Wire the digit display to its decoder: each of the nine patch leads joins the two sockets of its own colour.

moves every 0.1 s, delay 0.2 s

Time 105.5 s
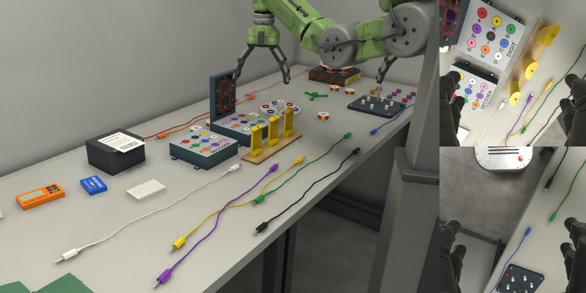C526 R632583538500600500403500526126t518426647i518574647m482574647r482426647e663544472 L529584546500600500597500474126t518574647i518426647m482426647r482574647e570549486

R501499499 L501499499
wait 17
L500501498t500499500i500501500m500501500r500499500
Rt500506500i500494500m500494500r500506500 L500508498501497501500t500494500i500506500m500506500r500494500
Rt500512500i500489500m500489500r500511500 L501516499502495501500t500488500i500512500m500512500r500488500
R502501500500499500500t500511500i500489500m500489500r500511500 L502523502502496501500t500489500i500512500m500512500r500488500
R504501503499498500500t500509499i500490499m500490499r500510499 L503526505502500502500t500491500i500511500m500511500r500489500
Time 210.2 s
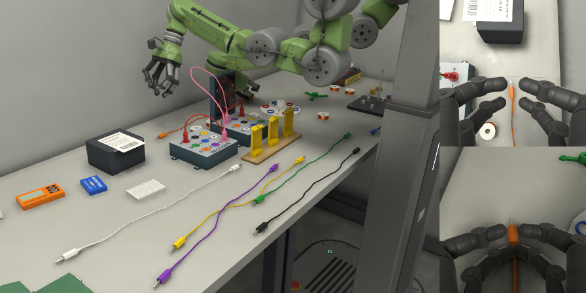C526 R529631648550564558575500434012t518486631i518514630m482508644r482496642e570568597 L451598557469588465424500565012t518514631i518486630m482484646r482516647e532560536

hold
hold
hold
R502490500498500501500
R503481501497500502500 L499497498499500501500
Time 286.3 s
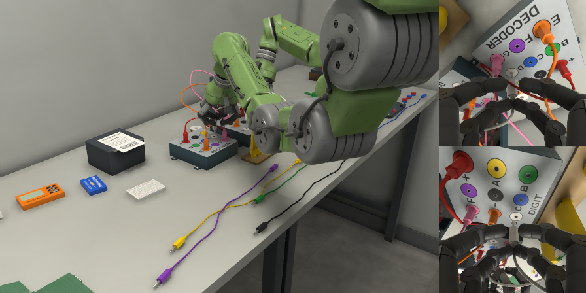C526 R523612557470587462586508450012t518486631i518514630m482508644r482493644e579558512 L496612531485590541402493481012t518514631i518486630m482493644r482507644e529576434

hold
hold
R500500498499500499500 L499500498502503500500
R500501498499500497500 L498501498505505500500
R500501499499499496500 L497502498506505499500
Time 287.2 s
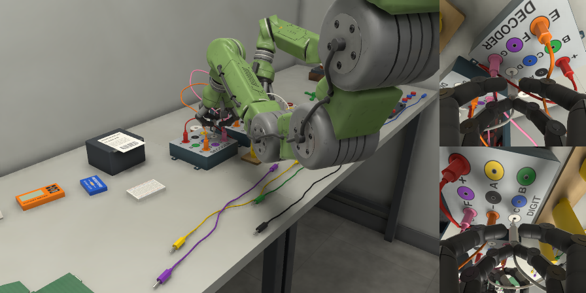C526 R523613557475588459587502451012t518486631i518514630m482508644r482493644e576555515 L496613531490587548401495488012t518514631i518486630m482493644r482507644e528580431

R499502495e498505498 L500502502
R499503494e499508496 L500503503
R499502495e498506498 L500503503e498499503
R499502497 L500502501
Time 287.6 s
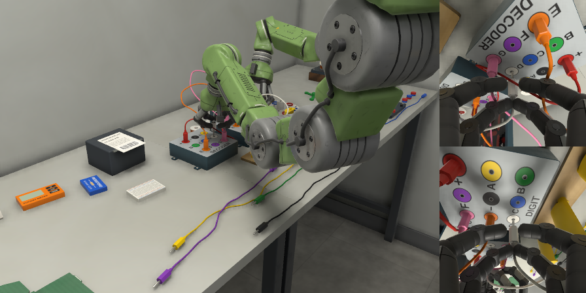C526 R522614557477588458587499451012t518486631i518514630m482508644r482493644e575555516 L495614532492585552400496492012t518514631i518486630m482493644r482507644e527582429

R500504498 L500504499
R501505499 L500506498
R501505499 L500507498
R501503498m500492496
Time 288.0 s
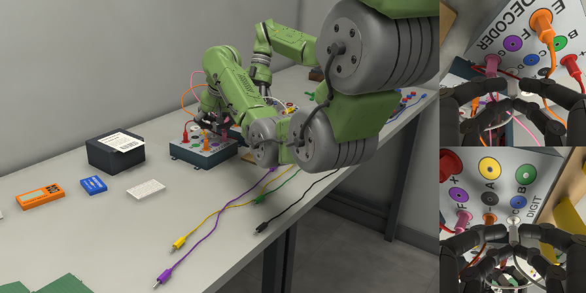C526 R522616556477588458587499451012t518486631i518514630m482508644r482493644e575557515 L495616533492585552400496492012t518514631i518486630m482493644r482507644e527582430

Rm500488494
Rm500484491 L500504498
hold
hold
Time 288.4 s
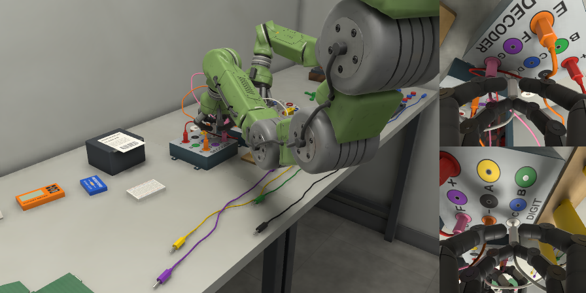C526 R522617556477588458587499451012t518486631i518514630m482507644r482494644e575557515 L495617533492585553400495492012t518514631i518486630m482494643r482507643e527582430

hold
R500504498 L500505499494500499500
R500507498 L500507499489500498500
R501508499 L501508499491500499500
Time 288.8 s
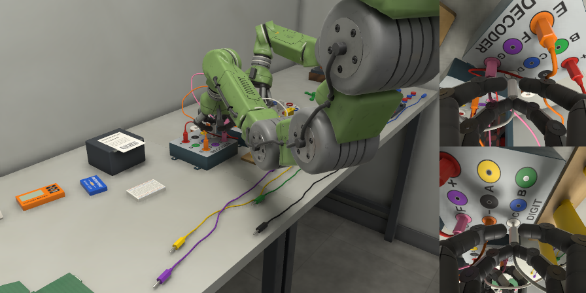C526 R522617556477588458587499451012t518486631i518514630m482506643r482494643e575557515 L495617533492585552400495492012t518514631i518486630m482494643r482507643e526581431

R502507499 L501509498
R502509497r500508497 L501511497m500508497r500491496
R502511496r500513495 L502514496m500514494r500484493
R502513497r500518493 L502515497m500518492r500481491
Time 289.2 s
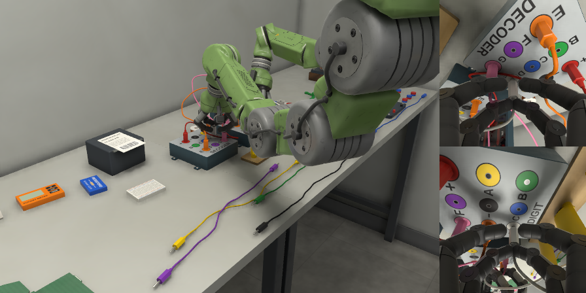C526 R522619556476587458587500451012t518486631i518514630m482506643r482493643e575558515 L495618532492589544400495492012t518514631i518486630m482494643r482507643e526578434

R502514498 L502517497m500518491r500481490
R503514497 L502518497m500519491r500480489
R504517496r500518493 L503519496m500519490r500479488
R504520496 L503522495m500520489
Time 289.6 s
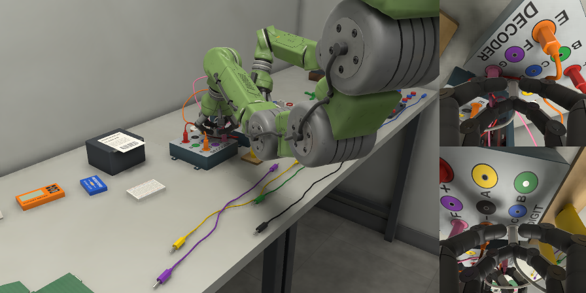C526 R522620555476587457587500451012t518486631i518514630m482506642r482494642e575559515 L495620532492589545400495492012t518514631i518486630m482495643r482506643e526579433

R505522496 L503524495m500520488
R505523496 L503524495m500520488r500479488
R504521496r500511497 L503523496r500480489
R503516498r500516496 L501517497
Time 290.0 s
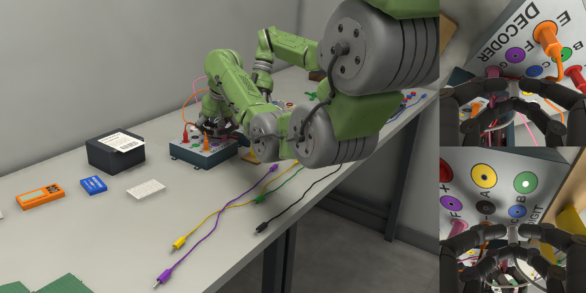C526 R522620555475587458587501451012t518486631i518514630m482505641r482494641e576560516 L496620532492588547400495492011t518514631i518486630m482496642r482507642e527580432

R501509499r500515496 L499510498
R500503500r500514498 L498504499m500506499r500489498
R499498500r500515497 L497499500m500510497r500486498
R500497500r500516495 L498498500m500514495
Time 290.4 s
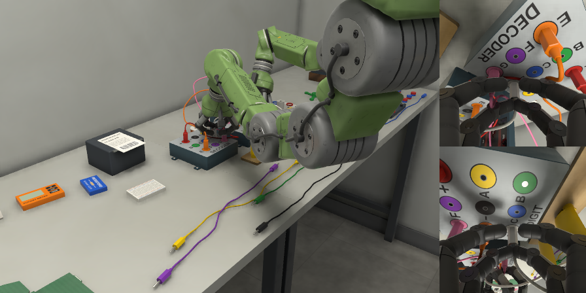C526 R522620555476587457587500451012t518486631i518514630m482506642r482495642e575559516 L496620532492589545400495492011t518514631i518486630m482496641r482508642e526579433

Rr500506495 Lm500512495r500489496
R501499498501500499500r500504496 Lm500509496r500492496
R500499498 Lm500507496r500493496
hold
